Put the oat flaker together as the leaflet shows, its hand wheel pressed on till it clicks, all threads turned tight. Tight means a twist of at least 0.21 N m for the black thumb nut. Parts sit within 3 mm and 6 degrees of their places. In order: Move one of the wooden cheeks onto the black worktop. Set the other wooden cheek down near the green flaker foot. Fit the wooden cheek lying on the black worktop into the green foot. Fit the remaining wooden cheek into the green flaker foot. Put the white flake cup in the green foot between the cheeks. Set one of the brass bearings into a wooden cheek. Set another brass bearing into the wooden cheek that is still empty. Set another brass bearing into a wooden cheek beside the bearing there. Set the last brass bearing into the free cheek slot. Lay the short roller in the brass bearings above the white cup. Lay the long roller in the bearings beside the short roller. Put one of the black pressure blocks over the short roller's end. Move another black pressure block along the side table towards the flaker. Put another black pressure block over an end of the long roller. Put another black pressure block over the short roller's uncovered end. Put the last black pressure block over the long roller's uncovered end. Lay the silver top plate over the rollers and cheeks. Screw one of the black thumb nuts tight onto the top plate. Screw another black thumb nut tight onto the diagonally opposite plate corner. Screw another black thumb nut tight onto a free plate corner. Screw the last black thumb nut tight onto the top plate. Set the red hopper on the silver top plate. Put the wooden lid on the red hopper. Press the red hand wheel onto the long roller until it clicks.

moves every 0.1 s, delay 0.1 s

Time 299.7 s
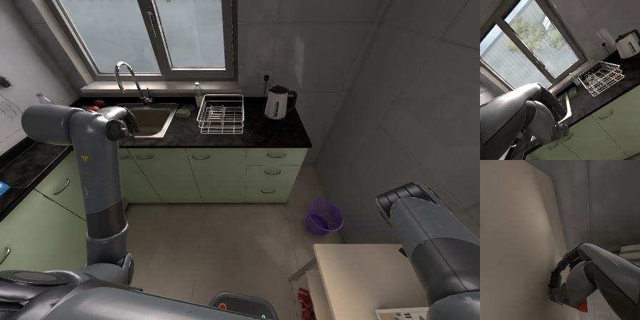C547 R678681253510574434599487501014t516524624i525566626m506543575r487540567e590581289 L416584355496594534511534407014t516469623i525438624m506438624r487460566e426620265

Rt502517495i499482493m500500497r500500497
Rt504528490i498472487
Rt504530489i498471487m500500497r500500497
Rt505530489i497470487m500500497r500500497
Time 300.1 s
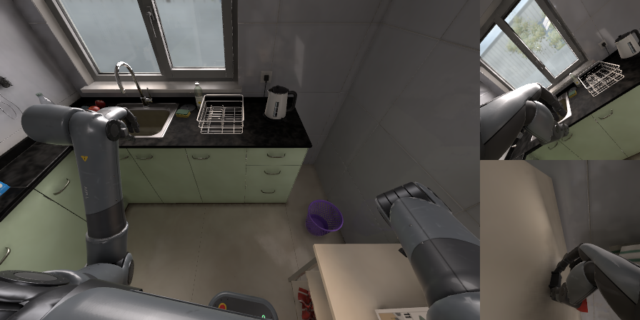C547 R678681253511574434599487501011t515527623i525565625m506543572r487540564e590581289 L416584355496594534511534407014t516469623i525438624m506438624r487460566e426620265

Ri498470486m500500497r500500497
Rt508529489m500500497r500500497
Rm500500497r500500497
hold
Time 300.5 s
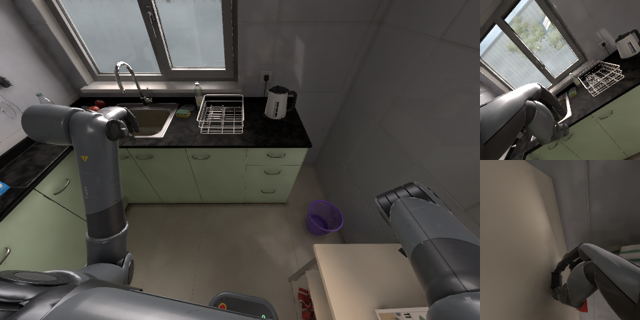C547 R678681253511574434599487501010t512528623i525565625m506544569r487540561e590581289 L416584355496594534511534407014t516469623i525438624m506438624r487460566e426620265

Rt509529490m500500497r500501497e494505501
Re489509501
Re487511500
Rt509529489m500501498r500501499e487512500
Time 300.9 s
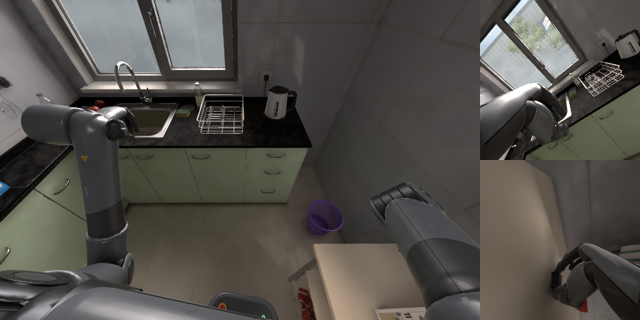C547 R678681253510574434599487501010t513528623i525565625m506544565r487541557e586584289 L416584355496594534511534407014t516469623i525438624m506438624r487460566e426619265

Re487512499
Re487513498
R500501500e487514497
Re486514496
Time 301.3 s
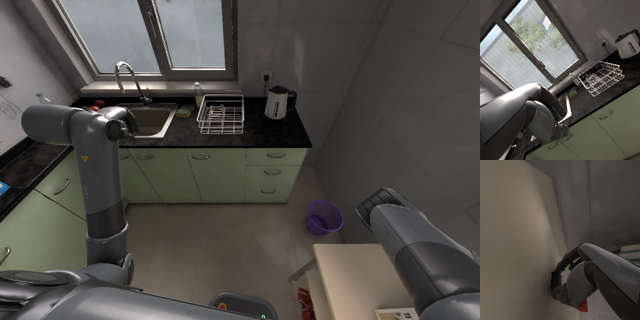C547 R678681253510574434599487501011t514527623i525565625m506545564r487542557e581589288 L416584355496594534511534407014t516469623i525438624m506438624r487460566e426620265

Re486515495
R500499500e487512496
R499490501500499500500t510529489r500501500e493496505
R498478504500497500500e498476516
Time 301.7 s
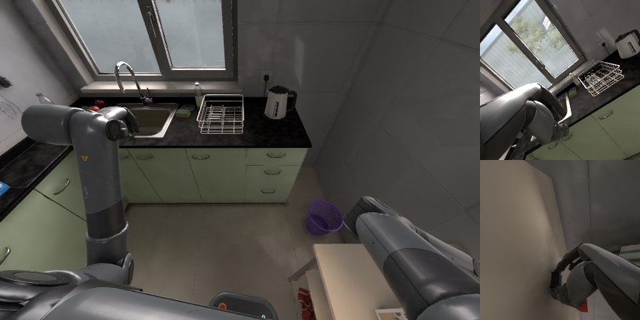C547 R678681253511574434599487501011t514527623i525565625m506545564r487542557e576592288 L416584355496594534511534407014t516469623i525438624m506438624r487460566e426619265

R492466512500491500500t509522493i498476490m500501499r500501499e497455526
R484460518500486500500t507515496i499483494e493443528
R479459521500483500500t505515496
R479459522500482500500t504519495i498480493
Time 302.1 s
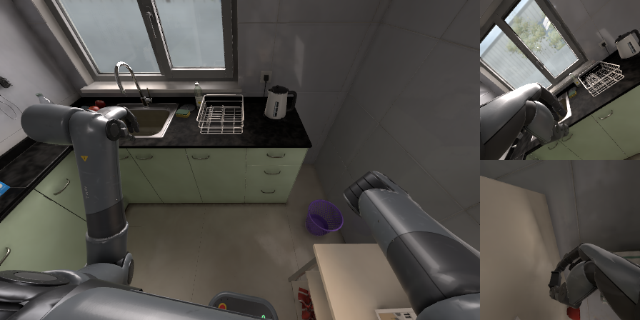C547 R673666259521575437598487517013t518526623i525565625m506546563r486543556e573570298 L416584355496594534511534407014t516469623i525438624m506438624r487460566e426620264

R481460522499483500500t503523493i498478491
R482460522499483500500t503526492i498475490
R482460521500483501500t504529490i498473488
R482460521500483501500t505531488i497470486
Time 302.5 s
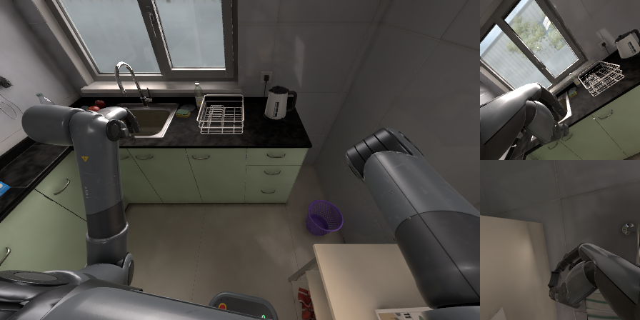C547 R665649269537574444590487542013t517526623i525564625m506546563r486543556e566549302 L416585355496594534511534407014t516469623i525438624m506438624r487460566e426620264

R482460521500483500500
R482460521500483500500t506531489
R482459521500483500500t507530489e483457492
R482459521500483500500e483457489
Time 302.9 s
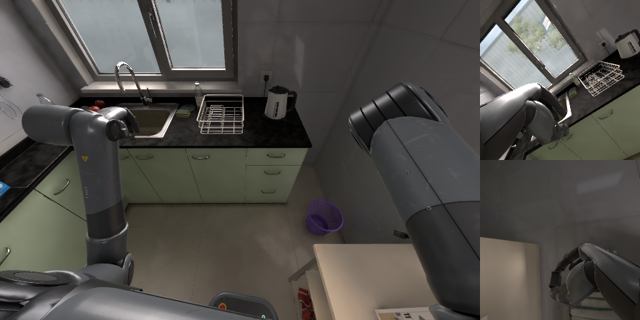C547 R658631279550575456575487564012t516527623i525564625m506546563r486543556e558531300 L416585355496594534511534407014t516469623i525438624m506438624r487460566e426620264

R482460521500483500500e484458486
R483460521500482500500e485458483
R483459521500482500500e488456478
R484461520500484500500e497451472
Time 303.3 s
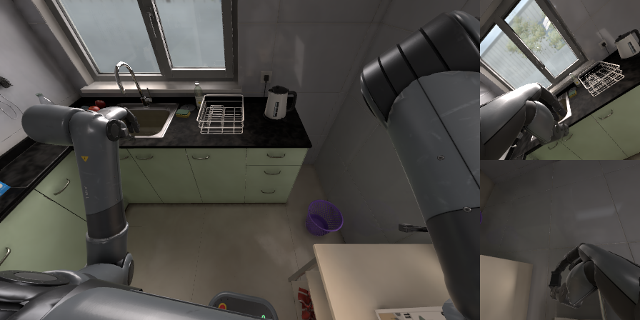C547 R650614289560574471555487582012t516526623i525564625m506546563r486543556e551513293 L416584355496594534511534407014t516469623i525438624m506438624r487460566e426620265

R488469516500487500500e503456472
R492478511500491500500e503470478
R497489505500495500500e501487489
Rt506523493i498477491
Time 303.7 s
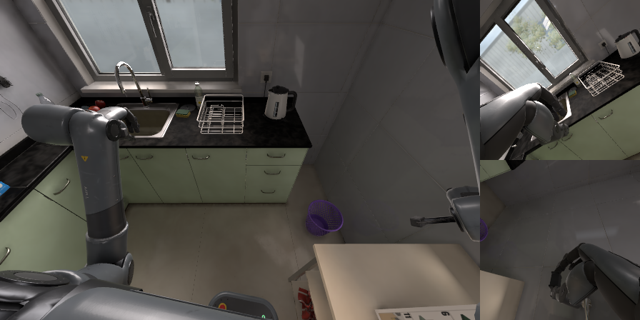C547 R645602295565574482540486591012t516526623i525564625m506546563r486543556e551499284 L416584355496594534511534407014t516469623i525438624m506438624r487460566e426620265

Rt506516496i499484494
Rt505514497i498485495
hold
B500500495
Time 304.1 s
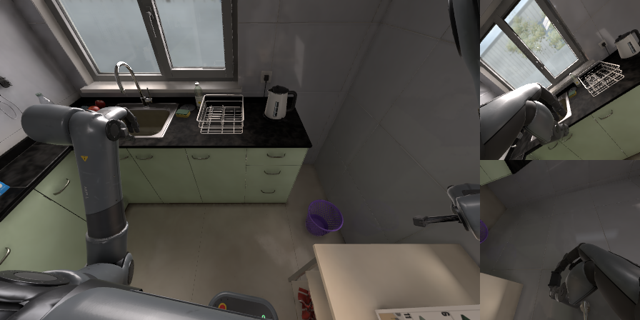C547 R645601295565574483540486591013t518525624i525565625m506546563r486543556e552499284 L416584355496594534511534407014t516469623i525438624m506438624r487460566e426619264

B500500486
B500500475
L502500501 B500500465
R502501499 B500500457
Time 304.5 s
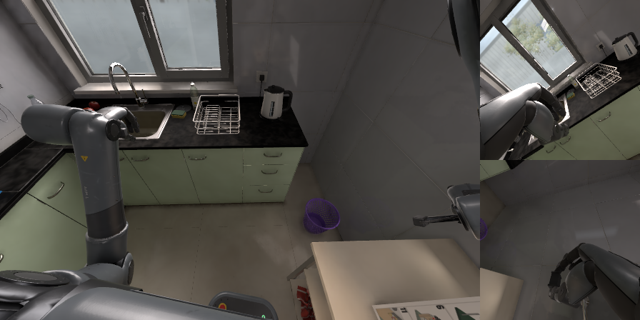C547 R645601295565574483540486591014t518525624i525565625m506546563r486543556e553499283 L416584355496594534511534407014t516469623i525438624m506438624r487460566e427620266

B500500449
B500500442
Rt502516496i499486495 B500500436
R500500499 L501500500 B500500430
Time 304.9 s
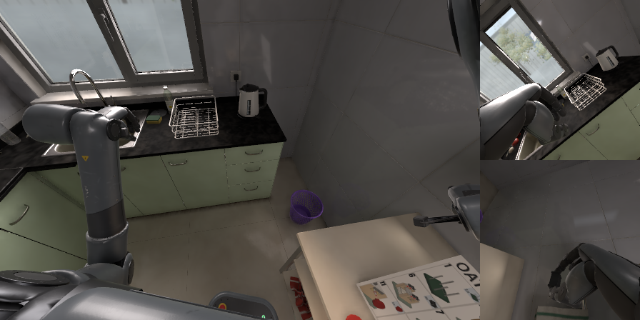C547 R645602295565574483540486591014t518525624i525565625m506546563r486543556e553499283 L416584355496594534511534407014t516469623i525438624m506438624r487460566e427620267

B500500426
R501500499 B500500421
R501500499500501500500 B500500418
L501499499 B500500417
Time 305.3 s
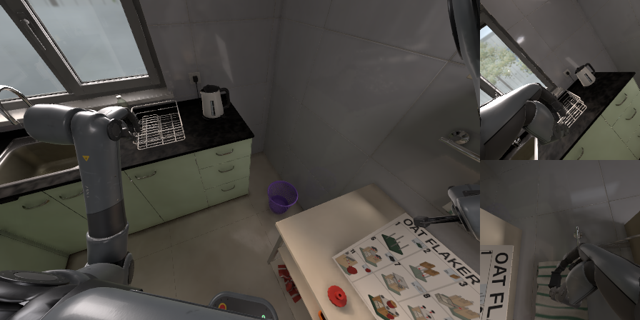C547 R645602295565574483540486591013t517525624i525565625m506546563r486543556e554500282 L417585355496594534511534407014t516469623i525438624m506438624r487460566e428619267

B500500417
B500500417
B500500419
B500500423
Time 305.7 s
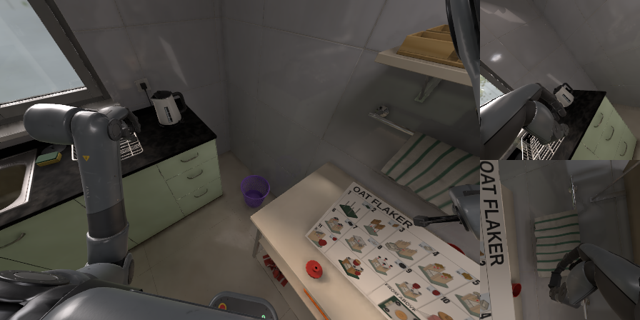C547 R645602295565574482541486590013t517525624i525565625m506546563r486543556e554500283 L417584355496594534511534407014t516469623i525438624m506438624r487460566e427619267

B500500427
B500500431
B500500438
R499499500 B500500445
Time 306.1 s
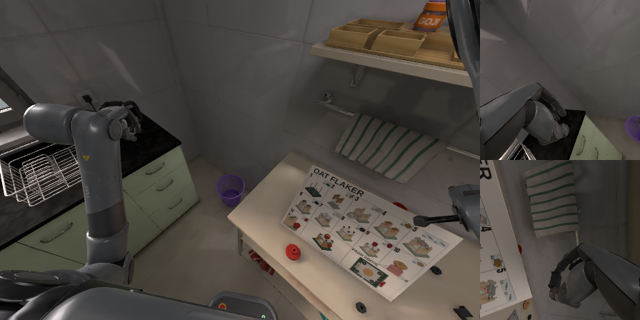C547 R645602295565574482541486590013t517525624i525565625m506546563r486543556e553500283 L417584355496594534511534407014t516469623i525438624m506438624r487460566e427619266

L499500499 B500500453
B500500461
R499500500 L498500500 B501500470
R499500501 L498500500 B501500479
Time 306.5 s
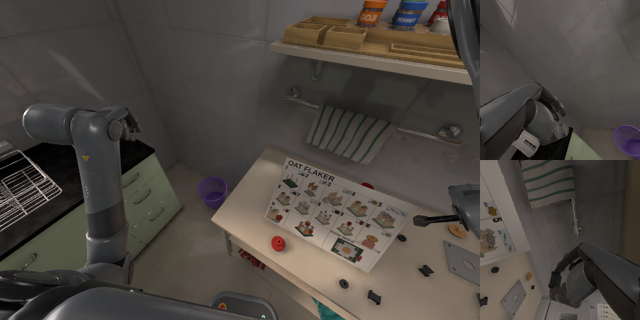C547 R645602295564574482540486590013t517525624i525565625m506546563r486543556e552500284 L417584355496594534511534407014t516469623i525438624m506438624r487460566e426619266

B500500489
R499499502 L499500499
R499499500500499500500
L499500499
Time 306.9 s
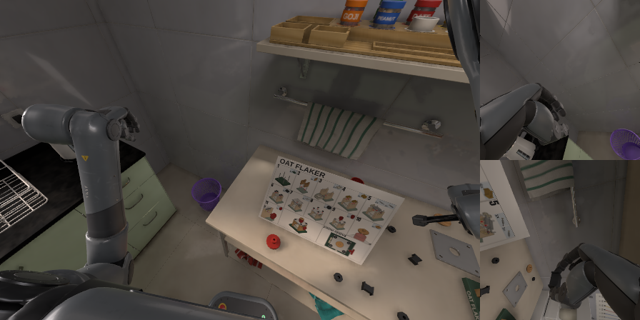C547 R645602295565574482540486590013t517525624i525565625m506546563r486543556e551500284 L416584355496594534511534407014t516469623i525438624m506438624r487460566e426620264

Rt502515496i499486496
hold
hold
hold
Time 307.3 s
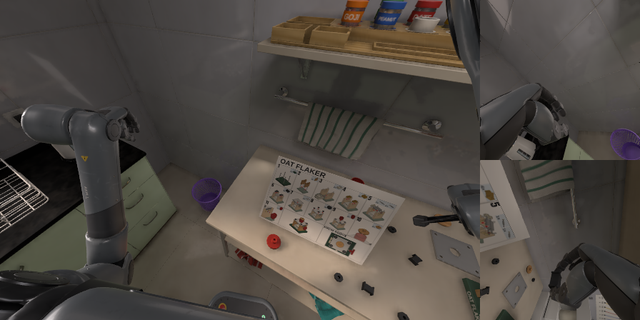C547 R645602295565574483540486591013t516526623i525565625m506546563r486543556e551500284 L416584355496594534511534407014t516469623i525438624m506438624r487460566e426620265

hold
R500496499
R501496499
R503516498e501519515
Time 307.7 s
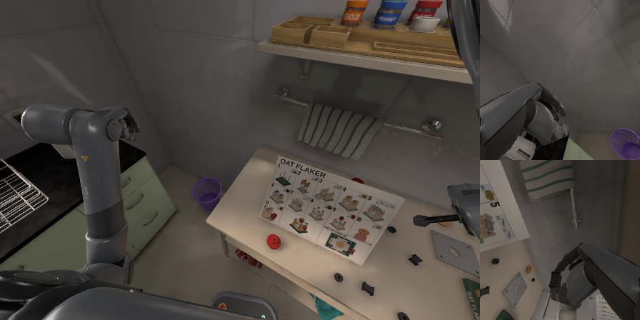C547 R645601295565574483540486591013t516526623i525565625m506546563r486543556e551499283 L416584355496594534511534407014t516469623i525438624m506438624r487460566e426620265

R504539497e497550535
R505550498t503516496i499483494r500500501e492569540
R504552499t503514497i499485495e494570532
R503552497t503516496i498483494e501560522
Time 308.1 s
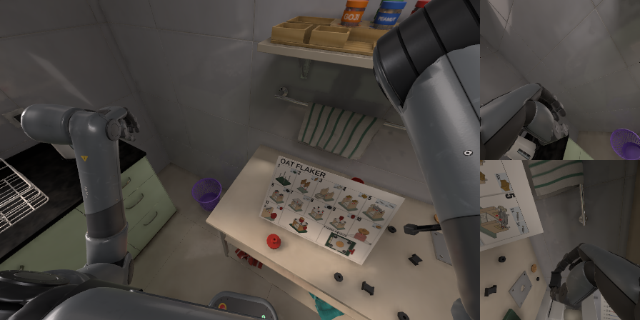C547 R647617294564574482540487591013t516526623i525565625m506546563r486543556e550524298 L416584355496594534511534407014t516469623i525438624m506438624r487460566e426619265

R503552495500501499500t504519495i499481493e508556514
R504551494t504522493i498478491e502559509
R504551496t505525492i498475490
R503551498t505528490i498473488
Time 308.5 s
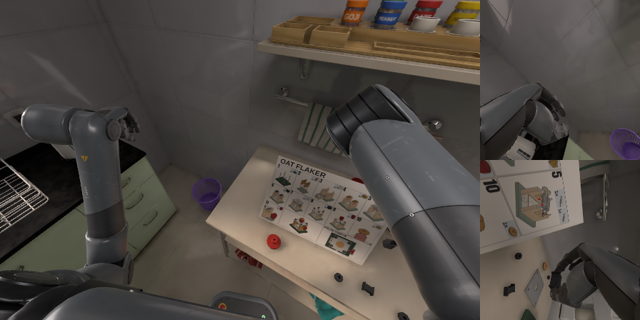C547 R648639292565574482541487590012t515526623i525564625m506546563r486543557e551548303 L416584355496594534511534407014t516469623i525438624m506438624r487460566e426619266

R503551497t506531489i498470487e509545498
R504551496e511543495
R505550495501501500500
R503547496t508530489
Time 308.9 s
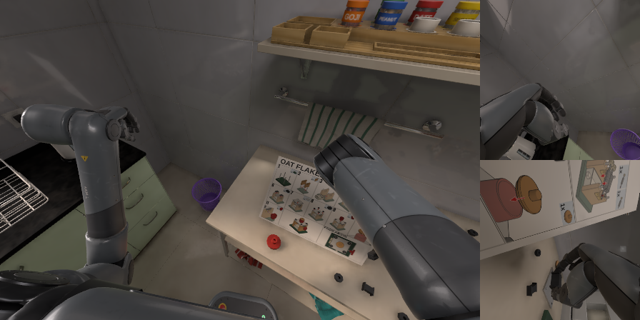C547 R650662291565574482541487590012t513527623i525564625m506546563r486543557e555568300 L416585355496594534511534407014t516469623i525438624m506438624r487460566e426620264

R502541498
R500529500e506522493
R500517500
R500507500t509528491i498473488
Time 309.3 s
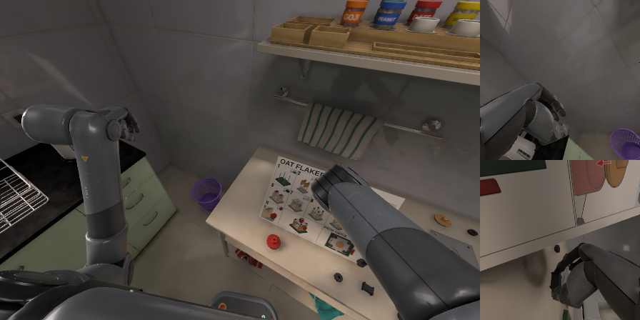C547 R651677290565574481542486590012t514527623i525564625m506546563r486543557e557578297 L416584355496594534511534407014t516469623i525438624m506438624r487460566e426620265

Rt508520494i498480492r500500499
Rt507514497i499486495
hold
hold
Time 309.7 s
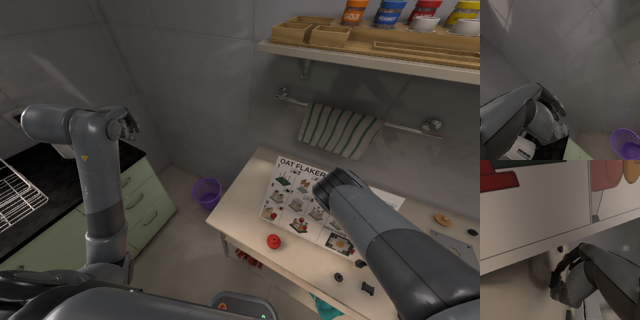C547 R651678290565574482542486590013t517526624i525565625m506546563r486543556e557579297 L416584355496594534511534407014t516469623i525438624m506438624r487460566e426619265

Rt503515496
hold
R500501500
R500503500
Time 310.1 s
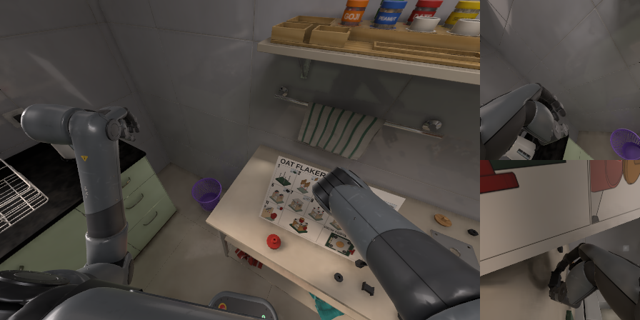C547 R651678290565574482542486590013t517525624i525565625m506546563r486543556e557579297 L416584355496594534511534407014t516469623i525438624m506438624r487460566e426619265

R500505500
R500505500
R500505500
R500505500
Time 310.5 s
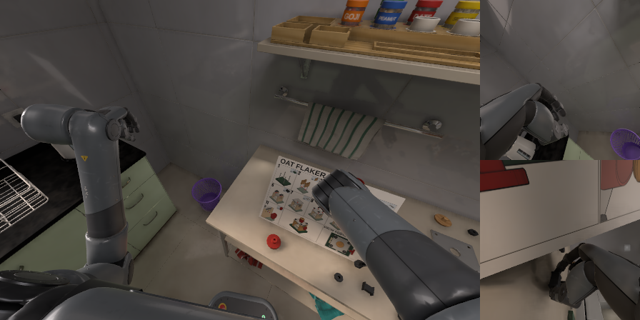C547 R651680290565574482542486590013t517525624i525565625m506546563r486543556e557581296 L416584355496594534511534407014t516469623i525438624m506438624r487460566e426619265

R500504500
R500503500
R500500500t503520494i498481493r500500501
hold
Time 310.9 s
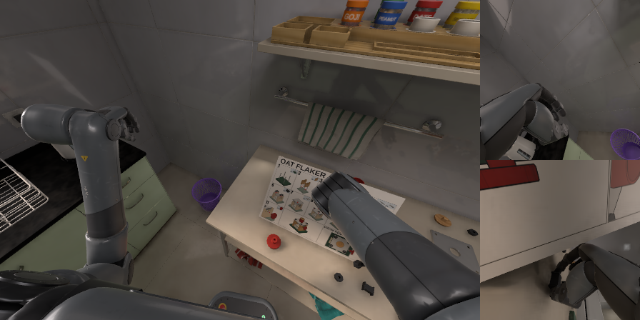C547 R651681290565574482542486590013t516525623i525564625m506546563r486543556e557582296 L416584355496594534511534407014t516469623i525438624m506438624r487460566e426620265

hold
hold
hold
hold
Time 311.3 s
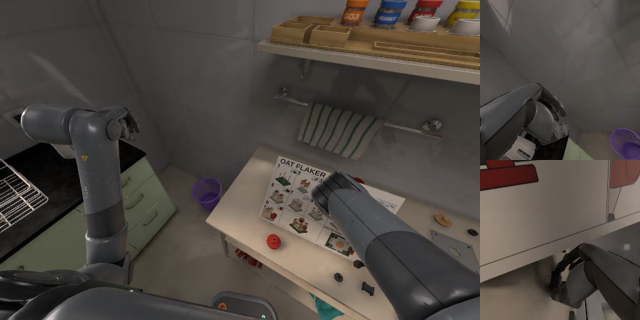C547 R651681290565574482542486590013t515526623i525564625m506546563r486543557e557581296 L416584355496594534511534407014t516469623i525438624m506438624r487460566e426619265

Rt503511498i499489497
Rt500501500i500499500
Rt500499500i500501500
Rt500499500i500502500
Rt500499500i500502500
Rt500498500i500502500
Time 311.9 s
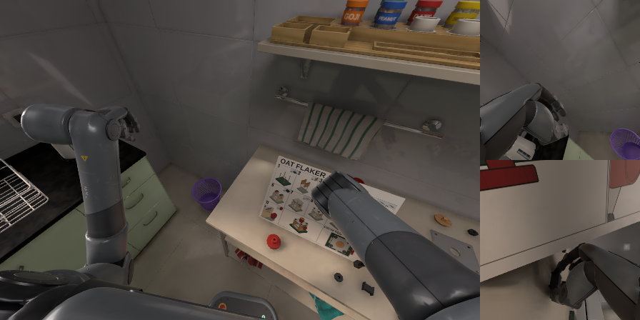C547 R651681290565574482542486590016t515524624i525567625m506546563r486543557e557581296 L416584355496594534511534407014t516469623i525438624m506438624r487460566e426619265

Rt501492500i501509500m500499504r500499503
Rt501492500i501512500m500498507r500499505
Rt501495500i501508500m500498507r500499505
Ri500502500m500500507r500499505
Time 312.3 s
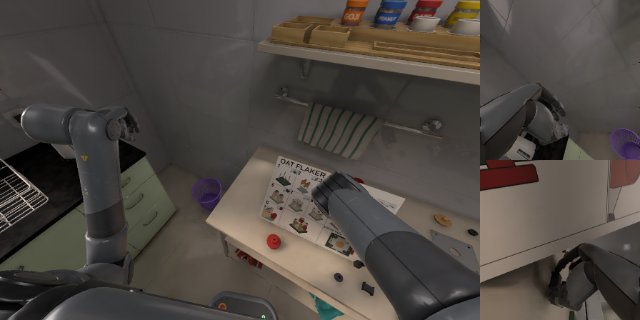C547 R651681290565574482542486590026t515518623i526576625m506544568r487542560e557581296 L416584355496594534511534407014t516469623i525438624m506438624r487460566e426619265

Rt502498500m500500505r500499504
Rr500498504
R500493499m500500502
R499479499e497483507
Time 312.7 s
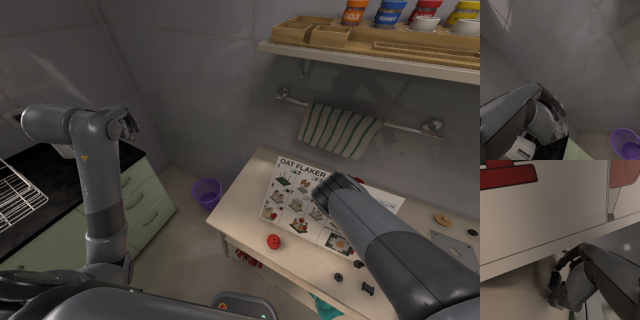C547 R651681290565574482542486590027t516516623i526577625m506544574r487540566e557581296 L416584355496594534511534407014t516469623i525438624m506438624r487460566e426619265

R498467498t501500500e495474510
R495464495t500501500e492474509
R494472493e491480506
R497485496
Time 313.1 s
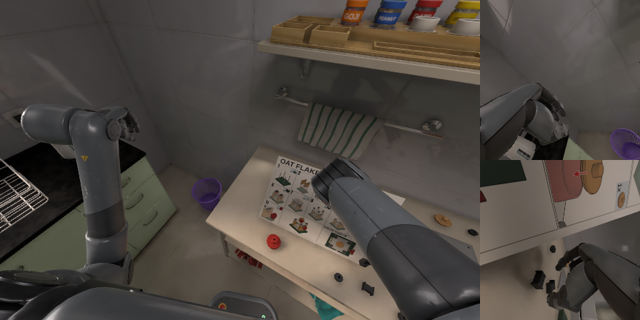C547 R649667289565574482541486590028t517516623i526577625m506544575r487540566e554571300 L416584355496594534511534407014t516469623i525438624m506438624r487460566e426619265

hold
hold
hold
hold
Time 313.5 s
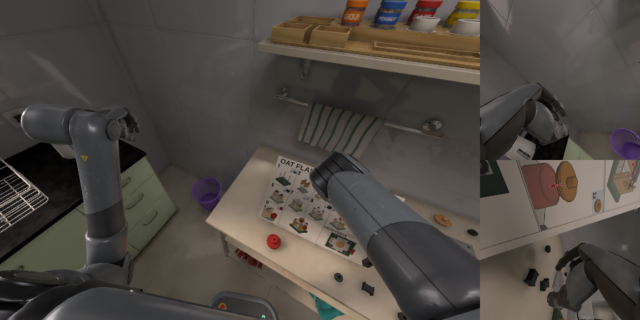C547 R649665288565574482541486590027t517516623i526577625m506544575r487540566e553570300 L416584355496594534511534407014t516469623i525438624m506438624r487460566e426619265

hold
B500500499
B500500495
B500500489
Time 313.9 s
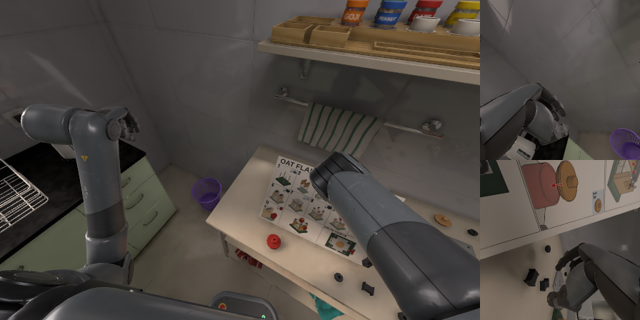C547 R649665288565574482542486590027t517516623i526577625m506544575r487540566e554570300 L416584355496594534511534407014t516469623i525438624m506438624r487460566e426619265

B500500482
B500500477
R501500499 L501500500 B500500471
L501500500 B500500466
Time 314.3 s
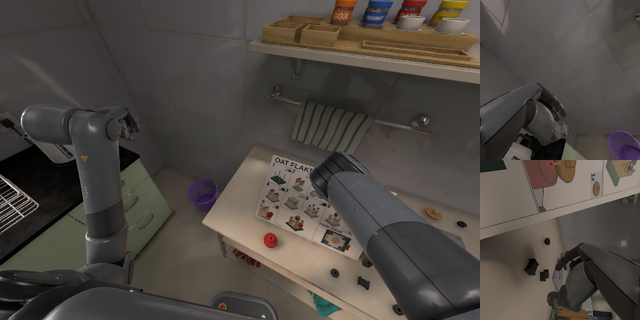C547 R649665288565574482542486590027t517516623i526577625m506544575r487540566e554570300 L416584355496594534511534407014t516469623i525438624m506438624r487460566e426619265

B500500460
L501499500 B500500455
B500500451
R500500499 L501500500 B500500446
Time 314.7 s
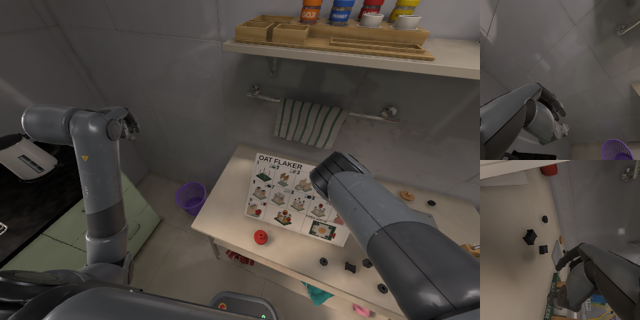C547 R649665288565574482542486590027t517516623i526577625m506544575r487540566e555570299 L417584355496594534511534407014t516469623i525438624m506438624r487460566e427619266

L501500500 B500500441
B500500436
R501500499 B500500432
B500500429
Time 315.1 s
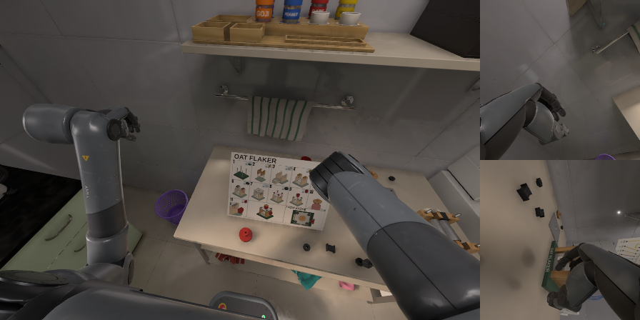C547 R649665288565574482542486590027t517516623i526577625m506544575r487540566e556570298 L417584355496594534511534407014t516469623i525438624m506438624r487460566e427619267

B500500426
B500500424
L500500500 B500500420
B500500417
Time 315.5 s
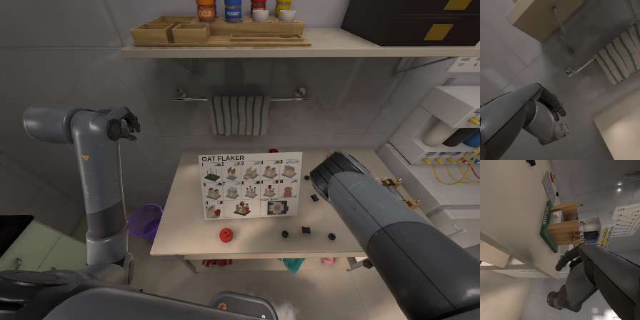C547 R649665287565574482542486590027t517516623i526577625m506544575r487540566e556570298 L417584355496594534511534407014t516469623i525438624m506438624r487460566e427619267

B500500415
B500500414
B500500413
R500500499 B500500412
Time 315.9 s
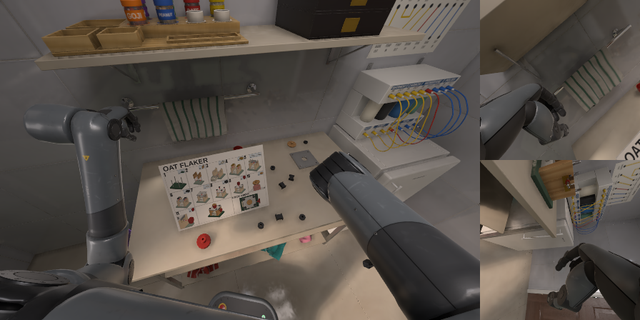C547 R649665287565574482542486590027t517516623i526577625m506544575r487540566e556570298 L417584355496594534511534407014t516469623i525438624m506438624r487460566e428619267

B500500412
B500500412
L501499500 B500500413
B500500414
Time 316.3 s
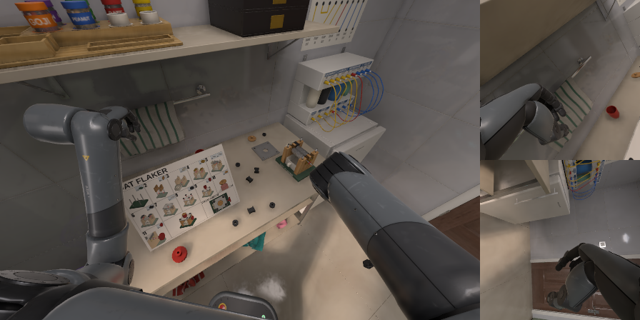C547 R649665287565574482542486590027t517516623i526577625m506544575r487540566e556570298 L417584355496594534511534407014t516469623i525438624m506438624r487460566e428619267

B500500415
B500500417
B500500420
L499500499 B500500423
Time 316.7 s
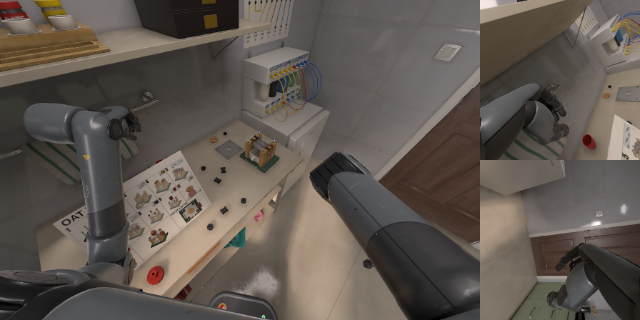C547 R649665287565574482542486590027t517516623i526577625m506544575r487540566e556570298 L417584355496594534511534407014t516469623i525438624m506438624r487460566e427619267

L499500499 B500500425
B500500429
B500500433
B500500437
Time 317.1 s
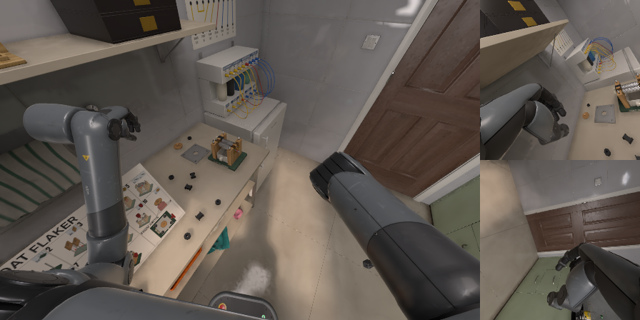C547 R649665287565574482542486590027t517516623i526577625m506544575r487540566e556570298 L417584355496594534511534407014t516469623i525438624m506438624r487460566e427619267

R499500501 B500500441
L499500499 B500500446
B500500451
R500499500 B500500456
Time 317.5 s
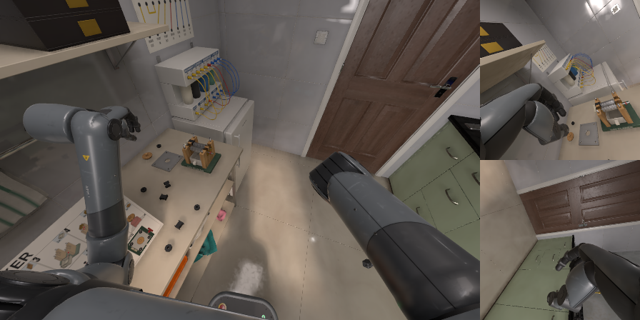C547 R649666288565574482541486590027t517516623i526577625m506544575r487540566e555570299 L417584355496594534511534407014t516469623i525438624m506438624r487460566e427619266

B500500461
B500500466
B500500472
R499500500 L499500499 B500500478
